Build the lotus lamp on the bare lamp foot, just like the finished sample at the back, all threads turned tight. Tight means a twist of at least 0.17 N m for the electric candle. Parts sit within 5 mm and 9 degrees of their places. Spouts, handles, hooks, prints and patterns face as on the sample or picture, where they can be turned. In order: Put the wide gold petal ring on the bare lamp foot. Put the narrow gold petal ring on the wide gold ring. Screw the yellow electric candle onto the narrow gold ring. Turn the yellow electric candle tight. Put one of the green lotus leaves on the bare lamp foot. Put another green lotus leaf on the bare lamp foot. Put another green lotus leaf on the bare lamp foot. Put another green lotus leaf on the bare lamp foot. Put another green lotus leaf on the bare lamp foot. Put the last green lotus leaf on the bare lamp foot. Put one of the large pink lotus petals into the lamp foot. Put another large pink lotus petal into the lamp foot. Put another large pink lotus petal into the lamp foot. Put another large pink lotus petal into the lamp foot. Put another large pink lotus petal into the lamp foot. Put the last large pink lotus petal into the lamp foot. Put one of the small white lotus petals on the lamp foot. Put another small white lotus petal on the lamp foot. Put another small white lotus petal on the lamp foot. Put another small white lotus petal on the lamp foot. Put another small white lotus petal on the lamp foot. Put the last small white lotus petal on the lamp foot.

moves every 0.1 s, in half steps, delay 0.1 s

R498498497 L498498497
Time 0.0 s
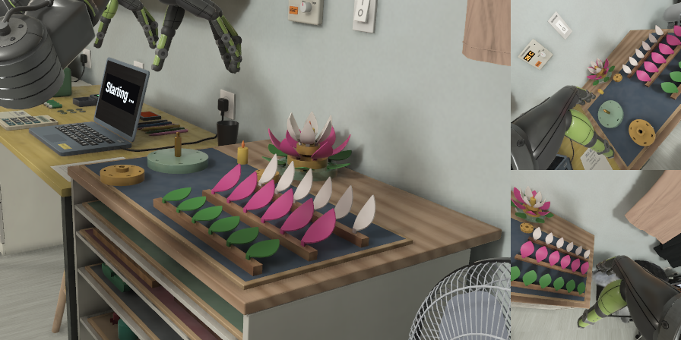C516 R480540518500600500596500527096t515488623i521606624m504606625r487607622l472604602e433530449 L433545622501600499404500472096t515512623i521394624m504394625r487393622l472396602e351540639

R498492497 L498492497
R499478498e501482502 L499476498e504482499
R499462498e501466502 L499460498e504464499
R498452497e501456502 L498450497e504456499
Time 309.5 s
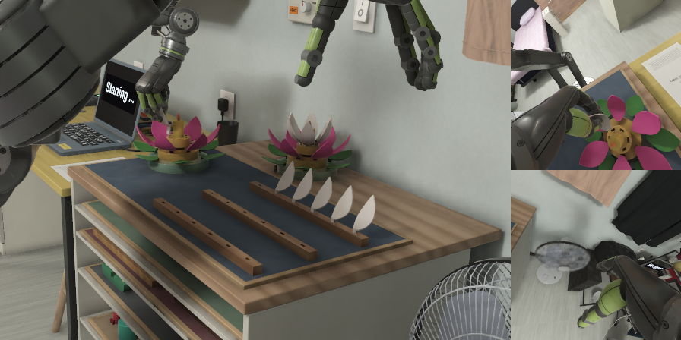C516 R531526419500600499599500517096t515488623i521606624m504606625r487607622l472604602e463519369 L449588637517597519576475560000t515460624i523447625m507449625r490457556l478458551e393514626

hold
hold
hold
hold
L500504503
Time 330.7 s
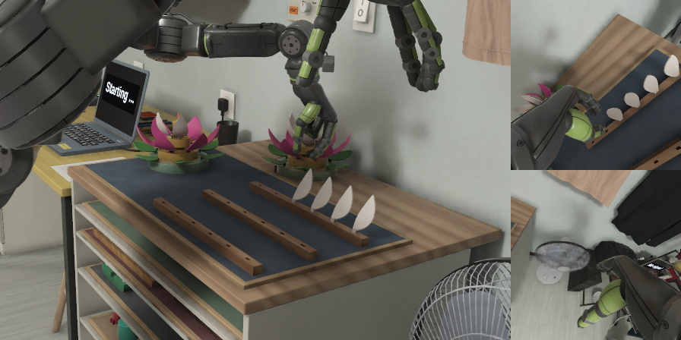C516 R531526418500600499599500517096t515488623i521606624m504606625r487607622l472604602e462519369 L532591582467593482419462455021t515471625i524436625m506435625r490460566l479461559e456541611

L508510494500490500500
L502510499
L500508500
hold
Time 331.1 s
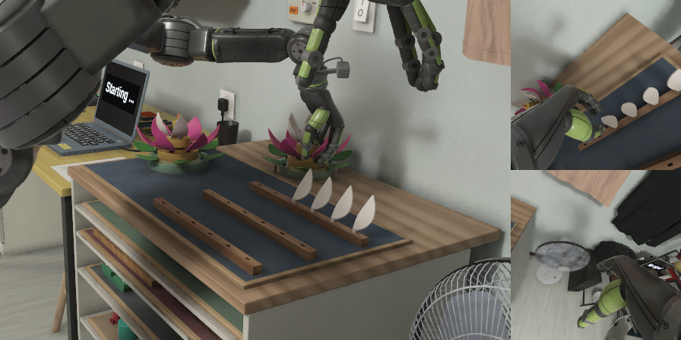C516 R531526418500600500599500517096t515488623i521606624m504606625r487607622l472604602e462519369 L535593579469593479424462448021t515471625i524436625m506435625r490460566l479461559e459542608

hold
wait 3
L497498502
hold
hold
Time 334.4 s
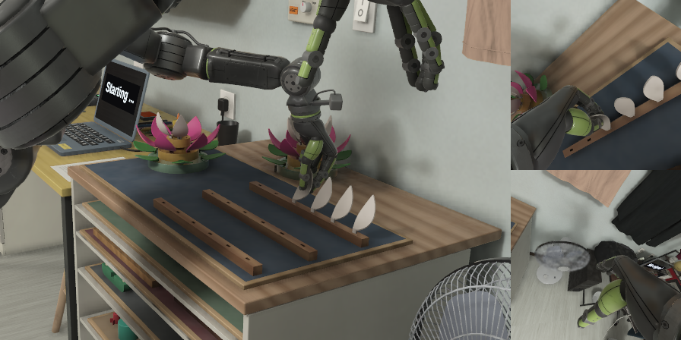C516 R531526418500600500599500517096t515488623i521606624m504606625r487607622l472604602e462519369 L532608578469592477424461447000t515460625i523448625m506447624r490460566l479461559e457549607

L498488501500500497500i499506498m499504499r500500497
L500472503504500495500m499504498r500500497l501499498e499484508
L498456504505500494500t501489496l500500498
L492438506504502495500m500505497r500500497l500500498
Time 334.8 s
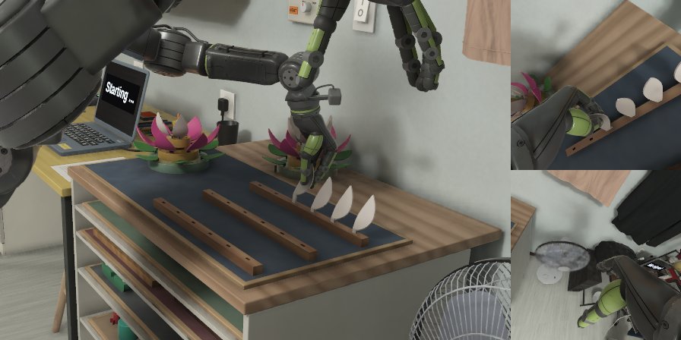C516 R531526418500600500599500517096t515488623i521606624m504606625r487607622l472604602e462519369 L533604578471593479423464447000t515459624i524448626m506447625r490460562l479460555e456547608

L486426511502504496500r500500497l500500498
L477430520502508499500
L467446532500514500500r500499498l500499498
L455466544500518500500
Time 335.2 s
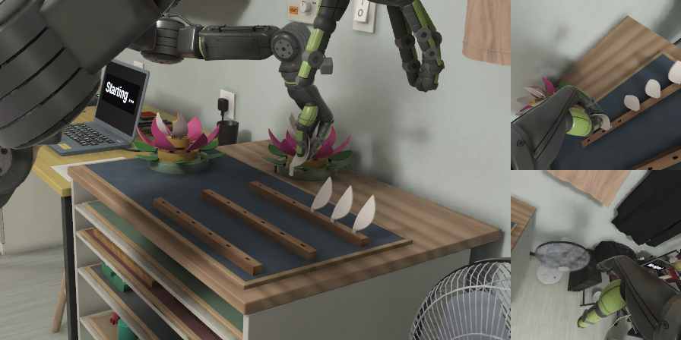C516 R531526418500600500599500517096t515488623i521606624m504606625r487607622l472604602e462519369 L529590582473595482420467450000t515459624i524448626m506447624r490460559l479460553e454541612

L445480554500522500500
L435488564500528500500r500499499l500499499
L426486575500532497500
L418484581500534497500
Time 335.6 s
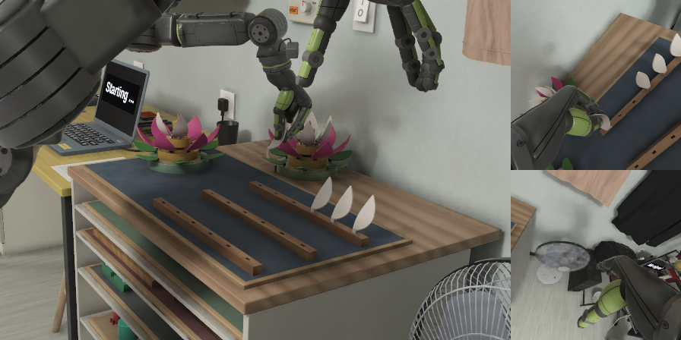C516 R531526418500600500599500517096t515488623i521606624m504606625r487607622l472604602e462519369 L517586595471595488412468466000t515459624i524448626m507447624r490459557l478459552e440537621

L414484585500536497500t501490497r499499499
L410484587500538497500
L410484587500538497500
L415484584499536498500r500498499
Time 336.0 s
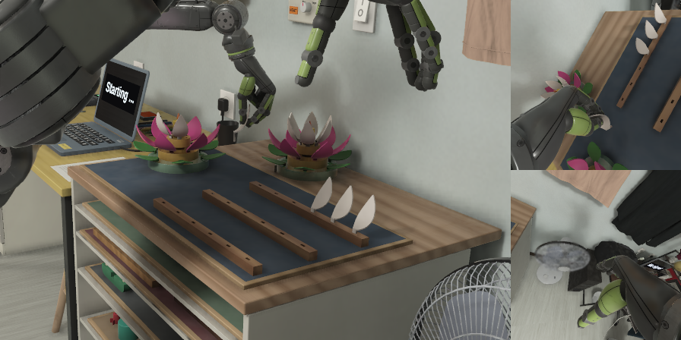C516 R531526419500600499599500517096t515488623i521606624m504606625r487607622l472604602e462519369 L495582617471596498404471494000t515459624i524448626m507447624r490458556l478459551e411525628

L418484581499534498500
L425488574500532497500
L435498564500528497500
L446514551499524498500
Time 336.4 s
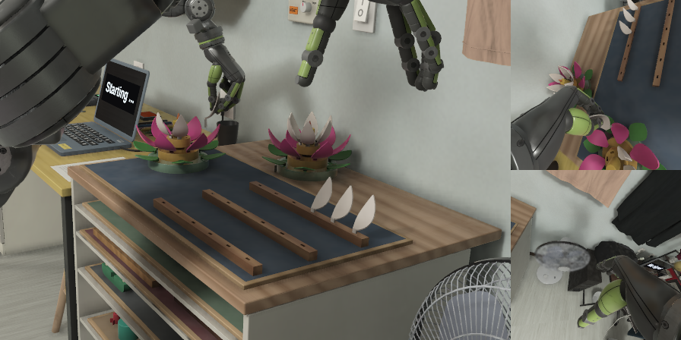C516 R531526419500600499599500517096t515488623i521606624m504606625r487607622l472604602e463519369 L481580633473596504405473515000t515459624i524448626m507447624r490457556l478459551e398517628

L456528541500520500500
L468526531500514500500
L478518521500510500500
L487512510
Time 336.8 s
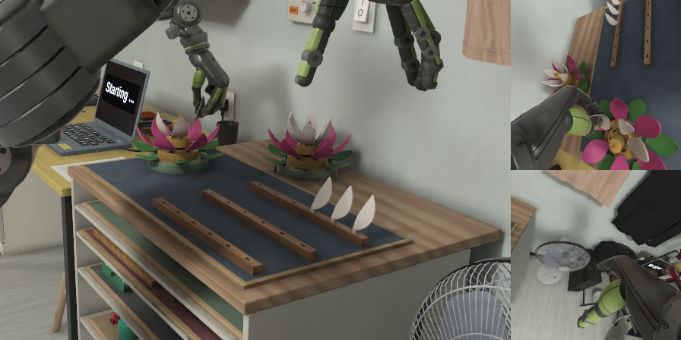C516 R531526419500600499599500517096t515488623i521606624m504606625r487607622l472604602e463519369 L473585641474596507408473527000t515459624i524448626m507447624r490457556l478459551e394514627

L494506502502502499500
L497502500
hold
hold
hold
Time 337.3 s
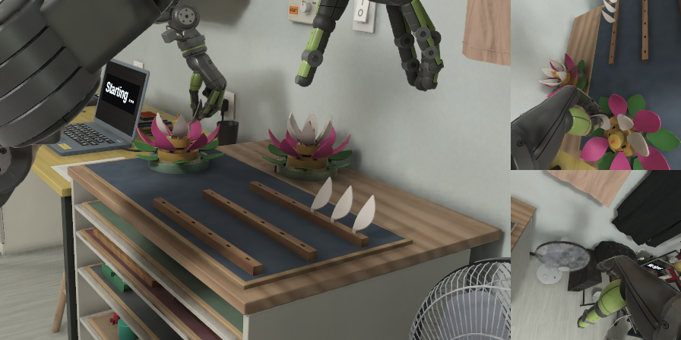C516 R531526419500600499599500517096t515488623i521606624m504606625r487607622l472604602e463519369 L471587642475596508408474529000t515459624i524448626m507447624r490457556l478459551e393513626

hold
hold
L499496496
hold
hold
L499498498
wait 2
L498502501501496502500
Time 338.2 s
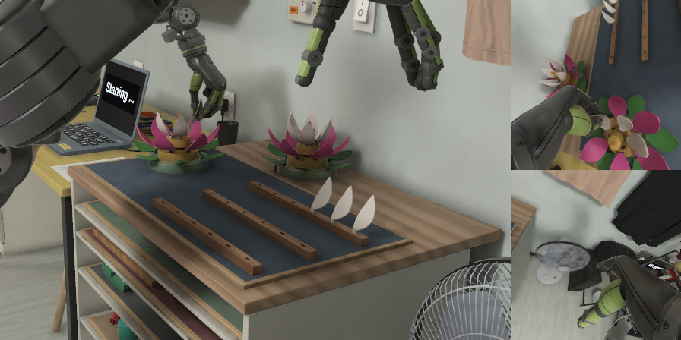C516 R531526419500600499599500517096t515488623i521606624m504606625r487607622l472604602e463519369 L472587642475596508408474529000t515459624i524448626m507447624r490457556l478459551e393513626

L498506501501494502500
L498508501501494502500
L497506500501496502500
hold
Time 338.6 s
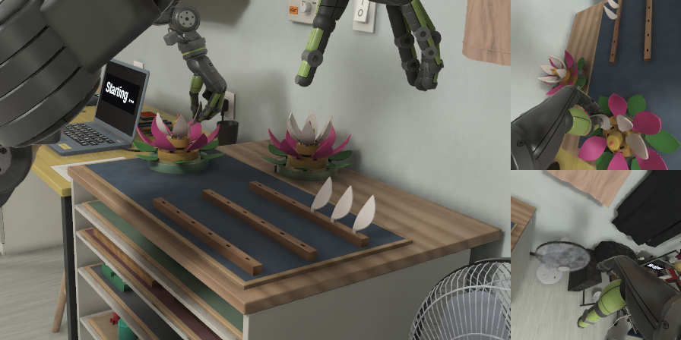C516 R531526419500600499599500517096t515488623i521606624m504606625r487607622l472604602e463519369 L471589642473596508407472525000t515459624i524448626m507447624r490457556l478459551e394514627

hold
hold
Lt502489496m499506497
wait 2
L497502500
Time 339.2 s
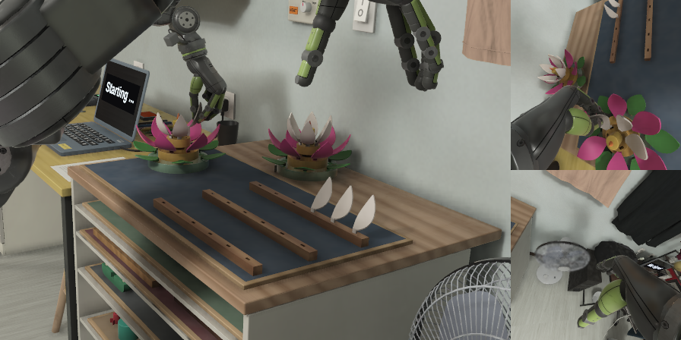C516 R531526419500600499599500517096t515488623i521606624m504606625r487607622l472604602e463519369 L471589642473596508407472524000t515459624i524448626m506447624r490457556l478459551e394514627

L494506499
L494508499
L498506501
L498506501
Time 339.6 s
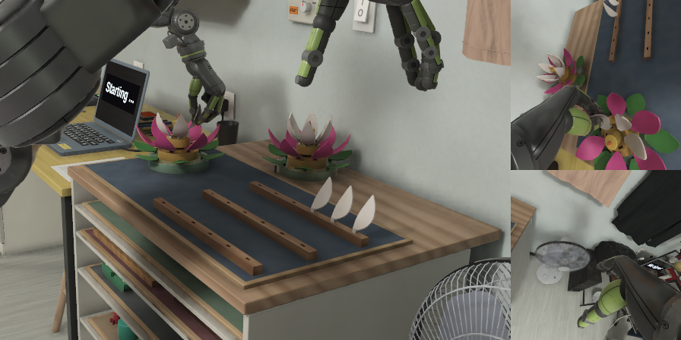C516 R531526419500600499599500517096t515488623i521606624m504606625r487607622l472604602e463519369 L471590642473596508407472524000t515459624i524448626m506447624r490457556l478459551e393513627

L498506501499500496500
L497504500497502490500
L494504499495502486500e485496496
L496504501497500490500
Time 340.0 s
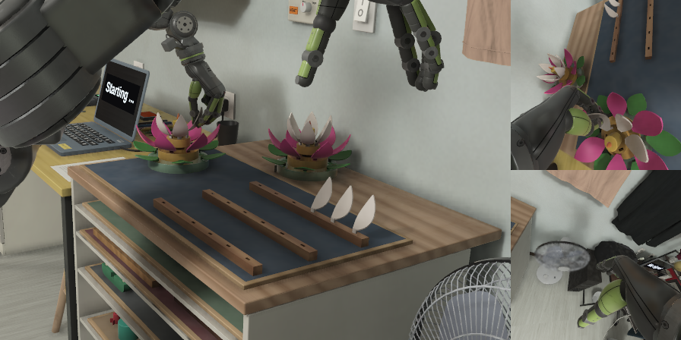C516 R531526418500600499599500517096t515488623i521606624m504606625r487607622l472604602e463519369 L471592643477597507406476525000t515459624i524448626m506447624r490457556l478459551e393513626

L496502501499500496500
hold
hold
hold
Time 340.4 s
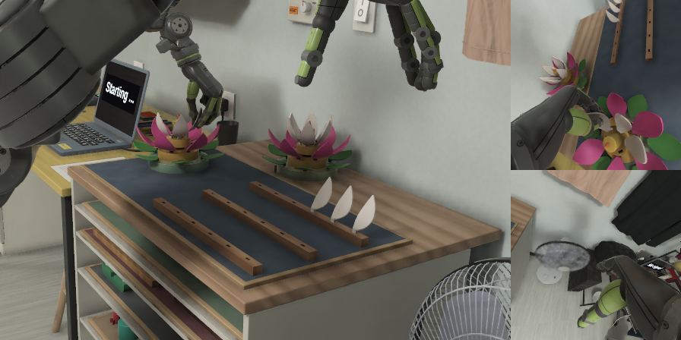C516 R531526418500600499599500517096t515488623i521606624m504606625r487607622l472604602e463519369 L471592643481598506405480526000t515459624i524448626m506447624r490457556l478459551e391513626

L492504499494502479500t503481492i497511495m499511494r500501501
L486506498490504460500t505468484i495517492m499517490l501500501
L484504502492500466500t506463479i494521489m499520487
L490504503493498480500
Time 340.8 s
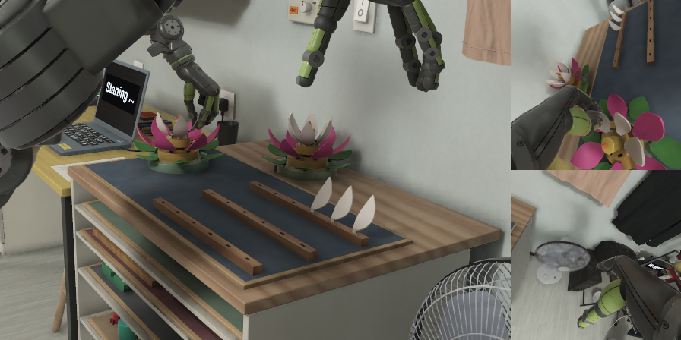C516 R532526418500600499599500517096t515488623i521606624m504606625r487607622l472604602e463519369 L470593642496600502404495528000t515458624i525448625m505447624r490457557l478459551e387511625

L496508501495498486500i492519490r500499499l500500499
L499510498496496488500i493520489
L499512498497496492500
L499512498498496497500
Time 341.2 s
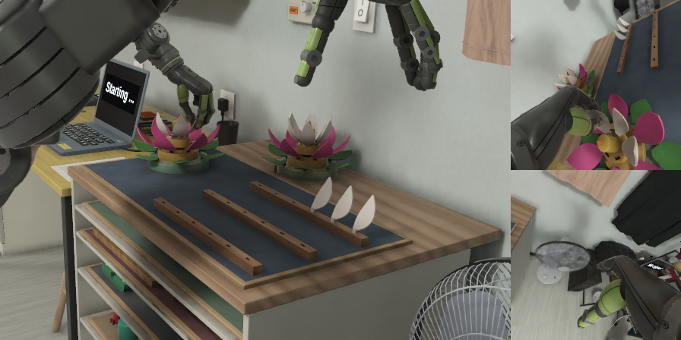C516 R531526418500600499599500517096t515488623i521606624m504606625r487607622l472604602e463519369 L469593643508600499404508526000t514457624i524448625m506447625r490457556l478459551e384511624

L500514497
L500516497
L500516497t506465480m498522486
L499516498
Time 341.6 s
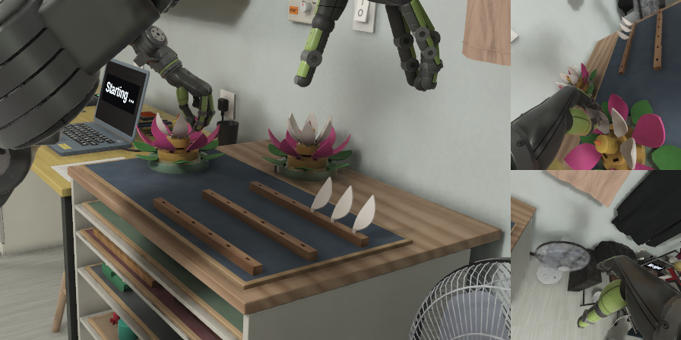C516 R531526418500600500599500517096t515488623i521606624m504606625r487607622l472604602e463519369 L470594643509600498403509524000t514457623i525448625m506446625r490457556l478459551e384511624

L499516498
hold
hold
L498514497t503482492i496511495m498512493
L499512498t500499500i500501500m500501500
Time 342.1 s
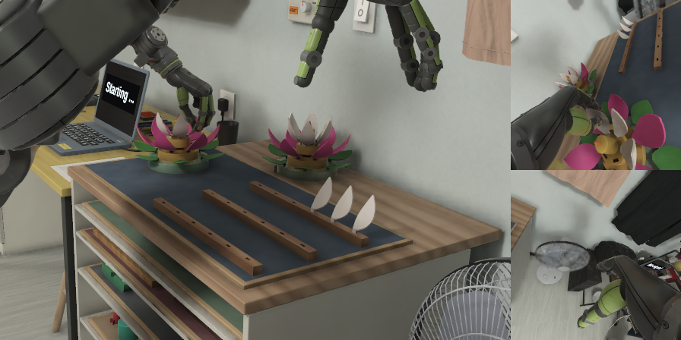C516 R531526418500600500599500517096t515488623i521606624m504606625r487607622l472604602e463519369 L470594643509600499403509523000t514457623i525448625m507446625r490457556l478459551e384511624

L497506500t500502500i500498500m501498500
L497502500t501504500i501497499m502497499
L497500500498500501500t500512500i500489500m500491499r500501502l500501501
L500496500500500503500t501515501i500489499m500491499r500500504l501503503
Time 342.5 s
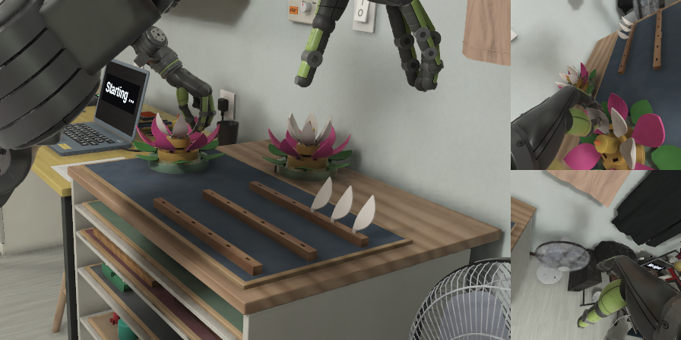C516 R531526418500600499599500517096t515488623i521606624m504606625r487607622l472604602e463519369 L469595643509600498403509524002t514459623i525443625m507442625r490457556l478459551e384511624

L505488496502502509500i499493500m499494500r500501504l501502505
L508484494505506516500t500504501i499499500m500499501
L512478493508508527500r500503504
L517470492509506536500t500499500i499502500r500502505l500500502
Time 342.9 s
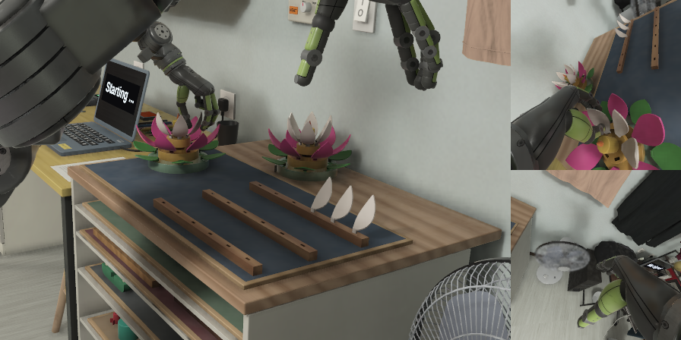C516 R531526419500600499599500517096t515488623i521606624m504606625r487607622l472604602e463519369 L470593642502600499403502526023t515472624i524434625m506434625r490458560l479461555e386511624

L517458492510504537500t500499500m500501500
L518448491511500534500l500500502
L521456484508494524500r500500501
L525474474505490514500l500500502
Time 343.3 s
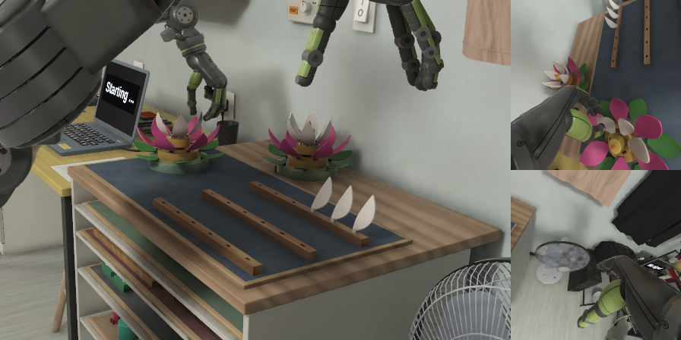C516 R531526419500600499599500517096t515488623i521606624m504606625r487607622l472604602e463519369 L473585641476597507407475528020t515471624i523436625m507435626r490460565l479461558e393513626

L536490461502488506500
L546500451501484502500
L557506440501480502500
L567508430501476502500
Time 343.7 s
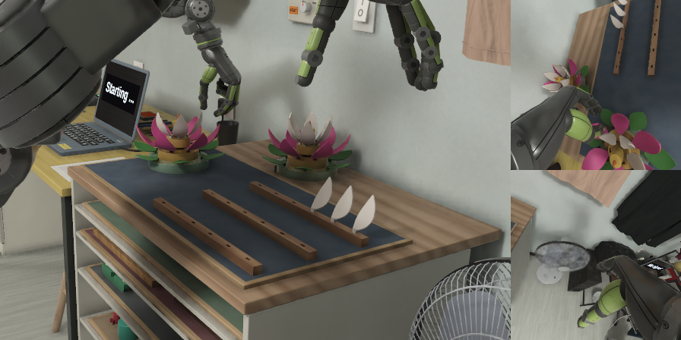C516 R531526419500600499599500517096t515488623i521606624m504606625r487607622l472604602e463519369 L481582633469595506407468518020t515471624i523436625m507436626r490460566l478461559e400518628

L576510421501472502500
L579512416501470502500e582544496
L582512413500470503500
L584510412500468503500
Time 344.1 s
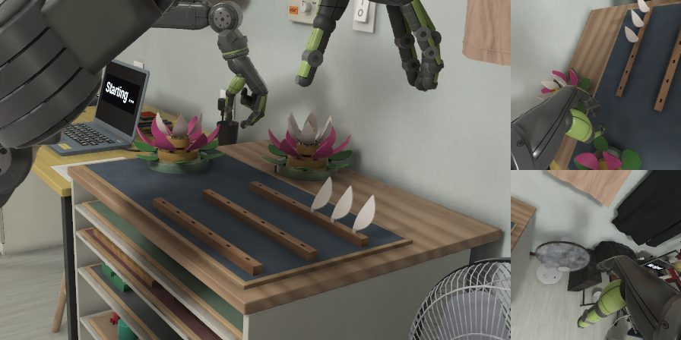C516 R531526419500600499599500517096t515488623i521606624m504606625r487607622l472604602e463519369 L497585616467594500406467499020t515471624i523436625m507436626r490460566l478461559e415529628

L582512413501468502500
L582510413500470500500
L581510414498470501500
L579510416500470500500
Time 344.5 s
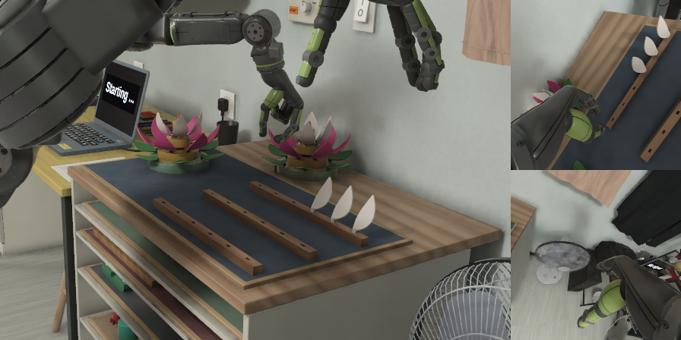C516 R531526418500600499599500517096t515488623i521606624m504606625r487607622l472604602e463519369 L519587593466593490410464475020t515471624i523436625m507436626r490460566l478461559e444540618

L576510421500472500500
L568508427498474501500
L557506440500478500500
L547506450500482500500
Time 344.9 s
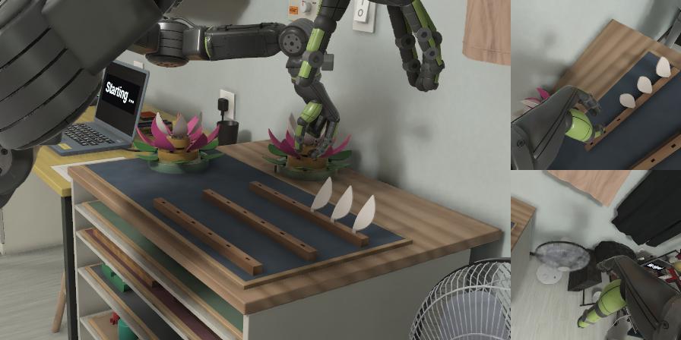C516 R531526418500600499599500517096t515488623i521606624m504606625r487607622l472604602e462519369 L533590578467593483417463459020t515471624i523436625m507436626r490460566l478461559e458543608

L536504461500486500500
L527504472500490500500
L515508484500492500500e517498480
L507510492e509500488
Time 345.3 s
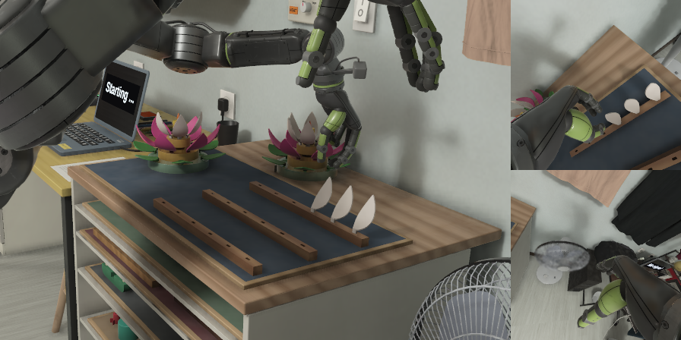C516 R531526418500600500599500517096t515488623i521606624m504606625r487607622l472604602e462519369 L542591568468593480422462449020t515471624i523436625m507436626r490460566l478461559e468544598

L502510499e504502495
L497508500
hold
L498498501
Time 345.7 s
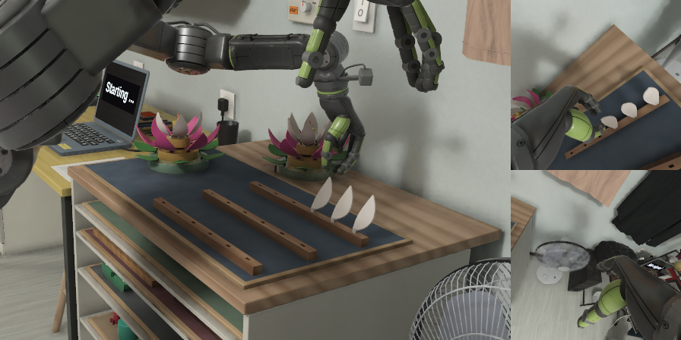C516 R531526418500600499599500517096t515488623i521606624m504606625r487607622l472604602e462519369 L544594567469593479423462448020t515471624i523436625m507436626r490460566l478461559e469544597

L498498501
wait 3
L497498502
L496498505
hold
hold
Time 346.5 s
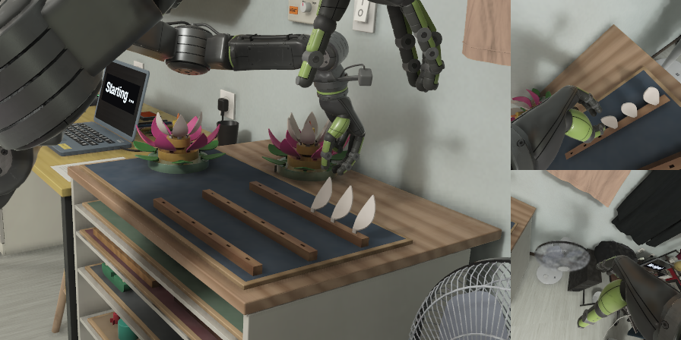C516 R531526418500600500599500517096t515488623i521606624m504606625r487607622l472604602e462519369 L544594567469593479423463448020t515471624i523436625m507436626r490460566l478461559e469544597

hold
L496508501499498498500
L494518502
L491530502499498498500
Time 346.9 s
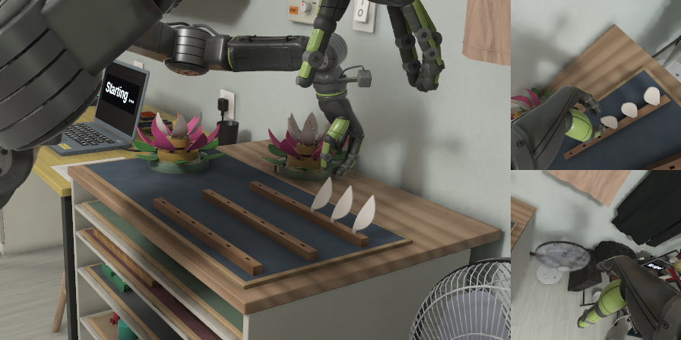C516 R531526418500600500599500517096t515488623i521606624m504606625r487607622l472604602e462519369 L543595567469593479423463448020t515471624i523436625m507436626r490460566l478461559e468544597

L493538500499498498500
L493536500
L493532498
L492526496
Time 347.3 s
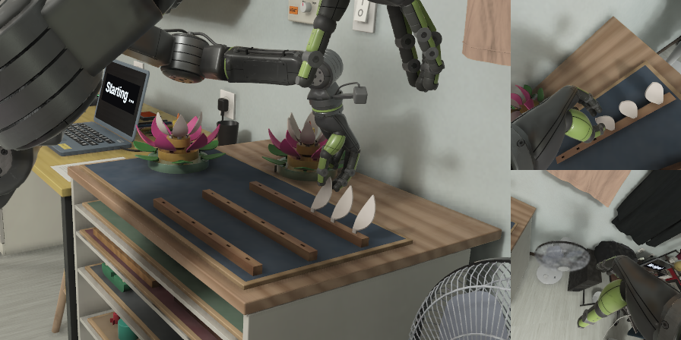C516 R531526418500600500599500517096t515488623i521606624m504606625r487607622l472604602e462519369 L542603567470593478424463447020t515471624i523436625m507436626r490460566l478461559e467548597

L492522496
L493514498
L494508499
L496504501
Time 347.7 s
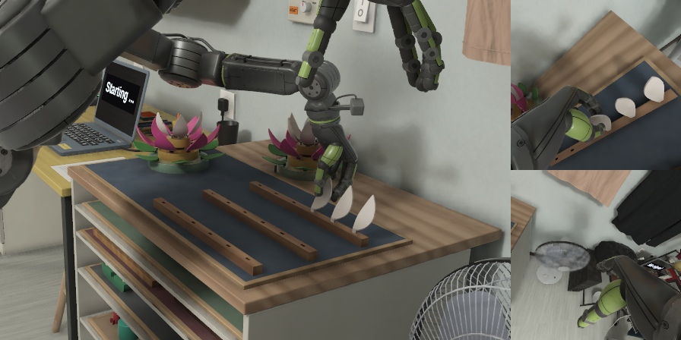C516 R531526418500600500599500517096t515488623i521606624m504606625r487607622l472604602e462519369 L541608566470593478424463447020t515471624i523436625m507436626r490460566l478461559e466551597

hold
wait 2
Lt500495500i500505500m500506500
hold
Lt500495500i500505500m500506500
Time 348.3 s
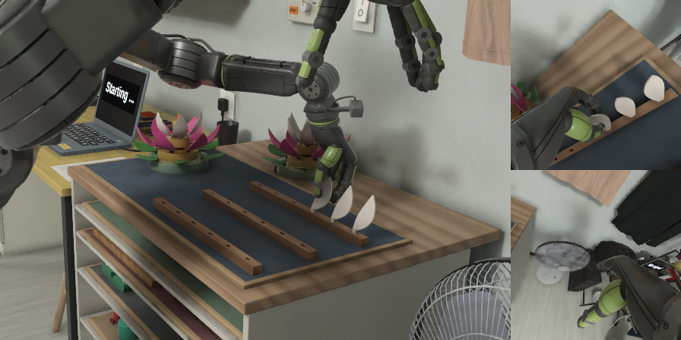C516 R531526418500600500599500517096t515488623i521606624m504606625r487607622l472604602e462519369 L541608566470593478424463447018t515470624i523437625m507437626r490460566l478461559e466551597

L498498501498500501500t500495500i500505500m500506500
Lt500495500i500505500m500506500
Lt500495500i500506500m500506500
Lt500495500i500506500
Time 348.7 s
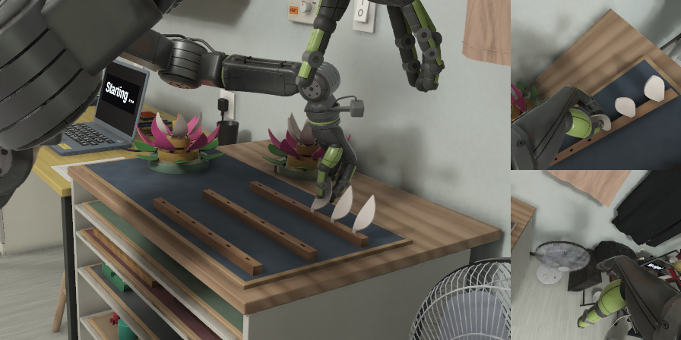C516 R531526418500600500599500517096t515488623i521606624m504606625r487607622l472604602e462519369 L541608566470593477424462447004t515463625i523444626m507445626r490460566l478461559e466551597

L498498501498500501500t500498499i500501499m500502499
Lt501494497i499502498m499503497r500500499l501500499
Lt501490496i499503498m499505497r500500497l501500497
L498494501t501489496i499504498
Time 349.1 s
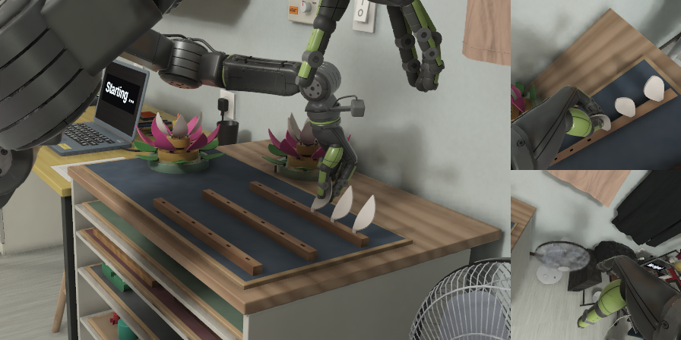C516 R531526418500600500599500517096t515488623i521606624m504606625r487607622l472604602e462519369 L541608566469592477424461448000t515462624i523448625m507448625r490460566l479461559e466551596

L497490502502498499500r500500497l501500497
L493480510504498495500r500500497l501499497
L484472519505500494500m500505497r500500497
L477472532504500495500r500500497l500500498
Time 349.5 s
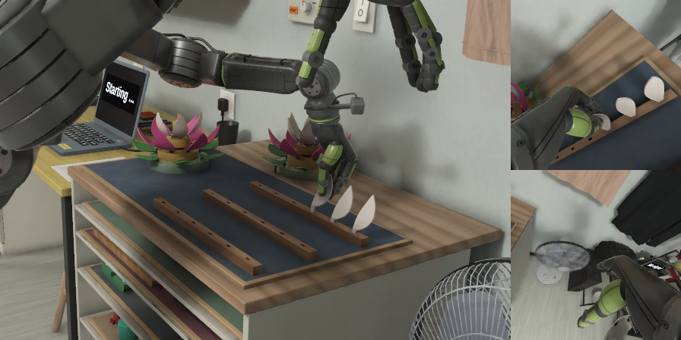C516 R531526418500600500599500517096t515488623i521606624m504606625r487607622l472604602e462519369 L541606566471593478424463447000t515460624i523448625m506448625r490460562l479461555e465550598

L470476543502498496500r500499497l500500498
L461480554e458486544
L454482565502498499500e452482549
L443482578502496499500r499499498l500499499e440480553
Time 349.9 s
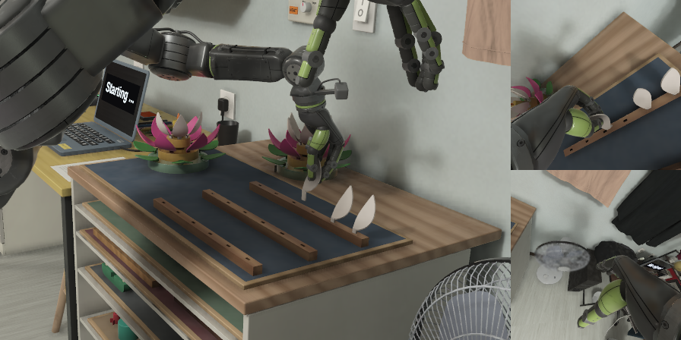C516 R531526418500600500599500517096t515488623i521606624m504606625r487607622l472604602e462519369 L535601575474594480423467445000t515460624i523448625m507448625r491460558l479460553e458548606

L436480588
L432476596500496500500
L430476600502496499500r500498499l500499499
L430474600502496499500
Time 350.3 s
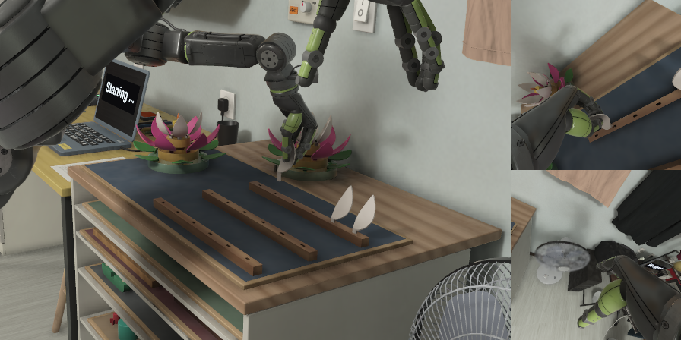C516 R531526418500600500599500517096t515488623i521606624m504606625r487607622l472604602e462519369 L522597594475595480425468442000t515460624i523448625m507448625r490459557l479459552e442543618

L429476598502496499500
L429476598502496499500
L429476598502496499500
L430474600502496499500
